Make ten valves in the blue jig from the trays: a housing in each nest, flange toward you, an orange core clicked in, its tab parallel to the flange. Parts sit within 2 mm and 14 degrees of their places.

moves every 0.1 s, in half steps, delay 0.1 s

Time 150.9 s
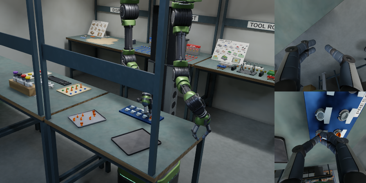C522 R530711676525597496549491587000t500492646i512508647m488507647e486638769 L601701593500600500598500521024t500521645i512480647m488480646e576632674

R508504496515500523500
R511504495519500529500
R511506495519500529500
R507506497515500521500
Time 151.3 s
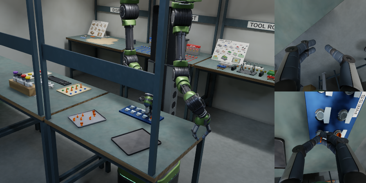C522 R531711675512599505550490586000t500493646i512507647m488507647e490637762 L601701593500600500598500521024t500521645i512480647m488480646e576632674

R504502501t500503499i500495498m500496499
R500502503
Rt500504498i500494498m500496499
Ri500497499
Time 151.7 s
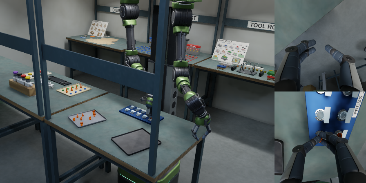C522 R531712675505599510551489585000t500494646i512506646m488506647e493636757 L601701593500600500598500521024t500521645i512480647m488480646e576632674

hold
Rt500503499
hold
hold
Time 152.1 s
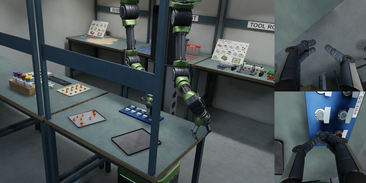C522 R531712675505599510551489585000t500494645i512506646m488506647e494636757 L601701593500600500598500521024t500521645i512480647m488480646e576632674

Rm500497499
Rt500502499i500499499m500499499
Rt500499500i500501500m500501500
Rt500498500i500502500m500502500
